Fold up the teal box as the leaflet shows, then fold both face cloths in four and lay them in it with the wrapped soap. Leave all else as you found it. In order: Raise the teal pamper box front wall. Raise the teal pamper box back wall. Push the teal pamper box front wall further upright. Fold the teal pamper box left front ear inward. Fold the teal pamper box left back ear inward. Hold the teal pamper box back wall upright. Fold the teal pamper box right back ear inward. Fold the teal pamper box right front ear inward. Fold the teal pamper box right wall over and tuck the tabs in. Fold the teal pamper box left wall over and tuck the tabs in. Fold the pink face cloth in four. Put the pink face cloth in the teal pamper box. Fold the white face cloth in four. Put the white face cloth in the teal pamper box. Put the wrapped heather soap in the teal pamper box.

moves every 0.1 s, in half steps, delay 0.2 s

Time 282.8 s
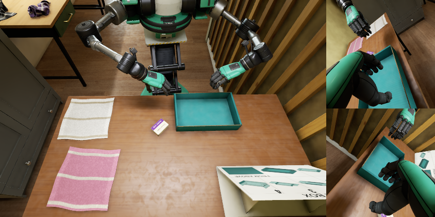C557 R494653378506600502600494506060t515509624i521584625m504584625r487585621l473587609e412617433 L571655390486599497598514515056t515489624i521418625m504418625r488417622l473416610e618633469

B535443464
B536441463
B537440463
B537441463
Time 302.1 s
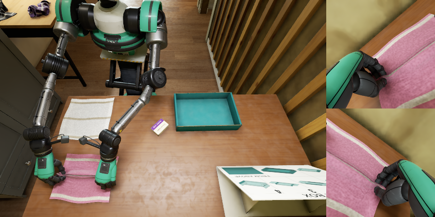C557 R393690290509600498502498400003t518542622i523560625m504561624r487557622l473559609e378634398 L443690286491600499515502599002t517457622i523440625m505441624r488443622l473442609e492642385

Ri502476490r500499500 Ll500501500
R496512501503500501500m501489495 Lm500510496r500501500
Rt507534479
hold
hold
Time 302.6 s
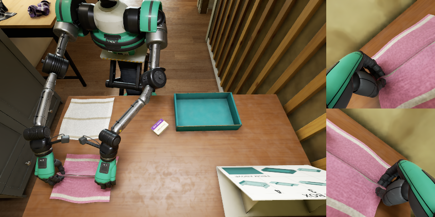C557 R394689290509600498502498400003t514543622i516561625m503560624r487556622l473558609e378634398 L443690287491600499516502599002t514457622i518440625m505441624r488445622l473443609e492642385

hold
R496500501 L504498499
R496488501 L504486499
R497478499503500501500 L504478499
R498470501503500501500m501489496r500499500 L504472501
R501466502l500499500 L504468501
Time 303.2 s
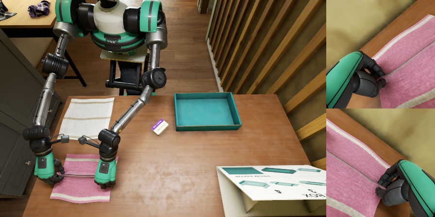C557 R393689290509600499502499400003t514542622i516561625m504560624r487556622l473558609e377634398 L443689287491600500516501599002t514458622i518440625m504441624r488445622l473443609e492642385

R499466503 L504464501
R498464501m501488495 L506462500
R500460500 L506460500
R502456499 L506456500500500500500
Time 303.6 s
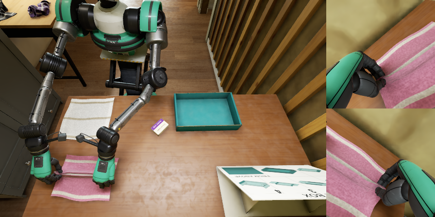C557 R394682290508600500503500400003t514542622i516560625m504560625r487555622l473557609e376632398 L443683287491600500515501599002t514458622i518440625m504441624r488445622l473443609e493640384

R504452501 L508452499
R508452499498500501500 L513450502498500501500
R513452500 L518452503498498501500
R515454500496498501500 L520454504496498501500
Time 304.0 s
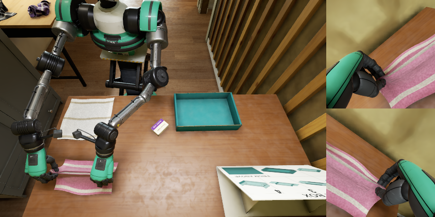C557 R394674290508600500503500400003t514542622i516560625m504560625r487555622l473557609e375630397 L444674286491600500515501599002t514458622i518440625m504441624r488445622l473443609e495638383

R518456498496496499500t506535479 L524456503496496501500
R522464497496496499500 L526462502496496499500
R526470496496496499500 L528470504496496499500
R526480496496496499500i503476490 L530480503496494499500
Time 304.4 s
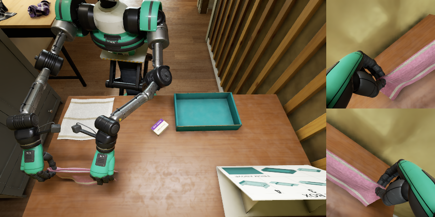C557 R398665289508600497504497400003t514542622i516560625m504560625r487555622l473557609e375628397 L447665287490599498514504599002t514457622i518440625m504441624r488445622l473443609e499637383

R527486493496496499500 L532488502496494501500
R525490494496496499500r500499500 L532492500496494501500
R527494493496494499500t504535478l499499500 L528494502496496501500
R523496495496494499500 L524494503496496499500i502524490
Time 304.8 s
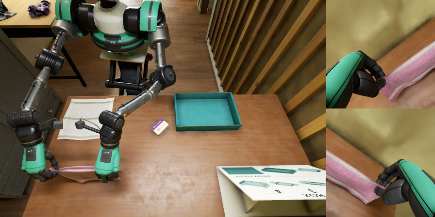C557 R403660288509599495507494400003t517542622i523560625m505560625r487555622l473557609e377626396 L453661287490599494510507599002t514457622i518440625m504441624r488445622l473443609e504638384

R520496496496496501500 L521496502496496499500
R514496498 L513498502
Lt507465479l500501500e511496501
R500500500 Lr500501500
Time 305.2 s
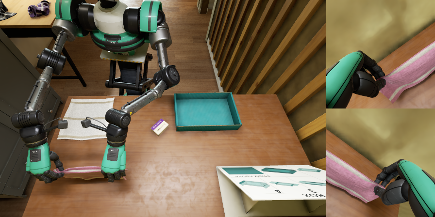C557 R408659287509599492510491401002t518542622i524560625m505560625r487554622l472556609e380625396 L458660287490599491508510599002t514458622i518440625m504441624r488445622l473443609e508640385

hold
Lm500511496
hold
hold
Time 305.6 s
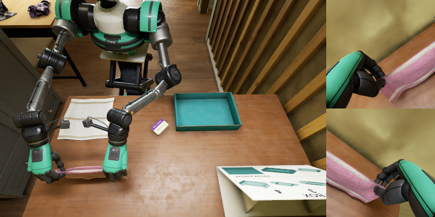C557 R409659287509599492510491401002t518542622i524560625m505560625r487554622l472556609e380625396 L459660288490599490507510599002t514457622i518440625m504441624r488446622l473444609e509639385

hold
Li502525489
hold
hold
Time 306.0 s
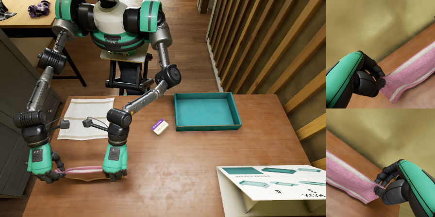C557 R409659287509599492510491401002t518542622i524560625m505560625r487554622l472556609e380625396 L459660288490599490507510599002t513458622i517440625m503441624r488446622l473444609e509639385

Lt506464478m502511495r500501500l500501500
hold
hold
Lm500512495
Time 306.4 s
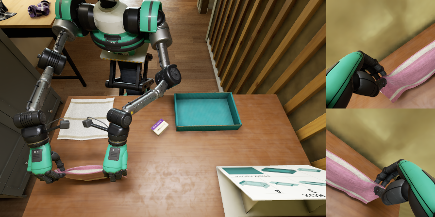C557 R408659287509599492510491401002t518542622i524560625m505560625r487554622l472556609e380625396 L459660288490599491507510599001t516458622i522441625m504442625r488446622l473444609e509639385

hold
hold
hold
hold
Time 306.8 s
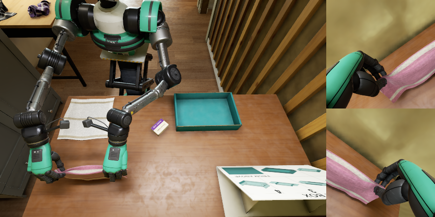C557 R408659287509599492510491401002t518542622i524560625m505560625r487554622l472556609e380625396 L459660288490599490507510599001t517458622i523440625m504442625r488447622l473445609e509639385

hold
hold
hold
hold
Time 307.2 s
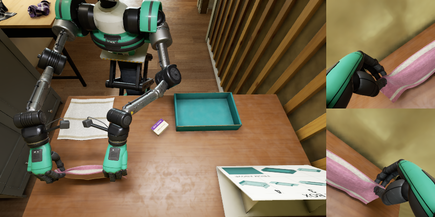C557 R408659287509599492510491401002t518542622i524560625m505560625r487554622l472556609e380625396 L459660288490599490507510599001t517458622i523440625m504442625r488447622l473445609e509639385

R502506499497500499500 L501506497
R504512499 L503512497498500501500
R504518501496500499500 L504518499
R505516503496500499500 L504516501496500501500
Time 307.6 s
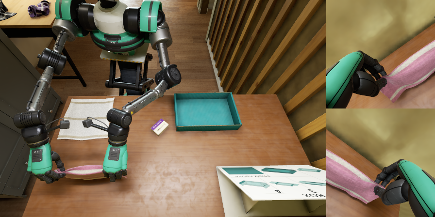C557 R409660287509599491510490401002t518542622i524560625m505560625r487554622l472556609e380625396 L459660287490599490507510599001t517458622i523440625m504442625r488447622l473445609e509639385

R504518505495500497500 L504516505496500499500
R503518510493500498500 L503518510496500499500
R500518515493500498500 L502518514494500500500
R502518520491498499500 L502518518492500501500i497525489
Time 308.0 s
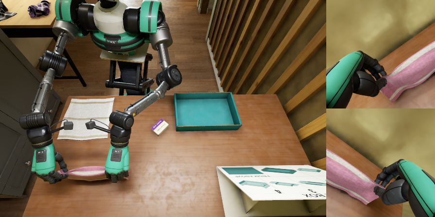C557 R409663287510599489510488401002t518542622i524560625m505560625r487554622l472556609e379630397 L459664287490599488507512599001t517458622i523440625m504442625r488447622l473445609e510641387

R502518525489498499500e459542522 L500518525490500501500
R501520531487500500500m500487494 L501518529488500502500r500501500
R500520534487500498500 L500516534486500502500
R501520537486500496500 L501518535484500501500
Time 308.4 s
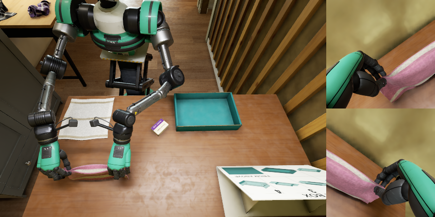C557 R410667290511598482510481402002t518543622i524560626m505560625r487554622l472556609e372638400 L460667291490598483507518598001t516457622i521440626m504442625r488447622l473445609e514646390

R500520538484500497500 L501520537484500501500l500501500
R500522538482500497500 L501522537484500501500
R500524538482498497500t503535479i495475489 L501522537482500502500t506464478i499526488
R501524537482498497500 L500524538482500502500
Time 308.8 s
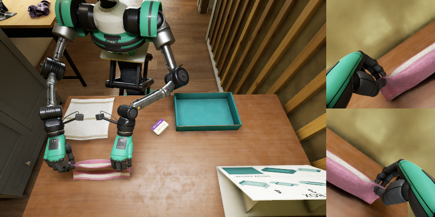C557 R410671296512595472509471405002t518543622i524560626m505560625r487554622l472556609e363648408 L460671297489595472507529596001t516457622i521440626m504442625r488447622l473445609e521652397

R501524537482500497500 L501526535482500502500
R501526535482500497500r500499500 L501526535482498502500t506464478
R500526534483500499500l500499500 L500526534484498501500
R500526534483500499500 L500524534484500503500
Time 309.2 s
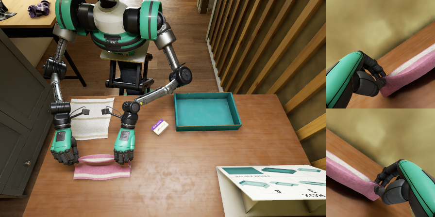C557 R410675304513591460509459409002t518544622i524561626m505560625r487554622l472556609e358657417 L459676304488591460507541591001t515457622i520440626m504442625r488447622l473446609e527658405

R500524532485500499500 L501522529484500503500m501513494e517516534
R499522530487500498500m500486494 L501522529485500500500
R500520525487500498500t503534479 L498520528487500500500
R502520525487500498500i495473488 L500520525488500502500
